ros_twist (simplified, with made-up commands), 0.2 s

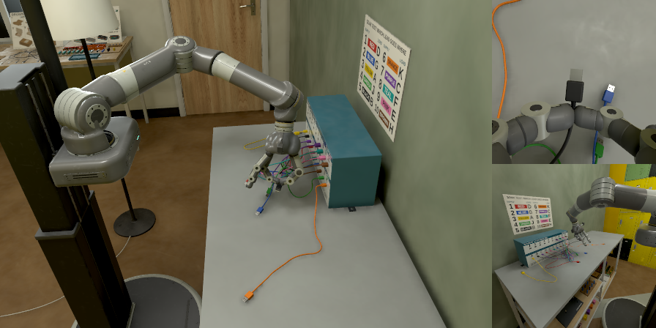R 618 4 128, -12 -32 -94, -96 27 3, 0, tips 0 -11 159, 30 95 176, 0 8 161, -30 95 176. Base. Camera 510 -1015 893, 0 83 -55, 100 -4 -5

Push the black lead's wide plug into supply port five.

twist: {linear: {x: 0.010, y: 0.067, z: 0.070}, angular: {x: -0.07, y: 0.01, z: 0.72}}
gripper: {position: 0.000}
thumb: {thumb_x: 0.000, thumb_y: 0.000, thumb_z: 0.000}
index: {index_x: 0.000, index_y: 0.000, index_z: 0.000}
middle: {middle_x: 0.000, middle_y: 0.000, middle_z: 0.000}
ring: {ring_x: 0.000, ring_y: 0.000, ring_z: 0.000}
cmd_vel: {linear: {x: 0.000, y: 0.000}, angular: {z: 0.00}}
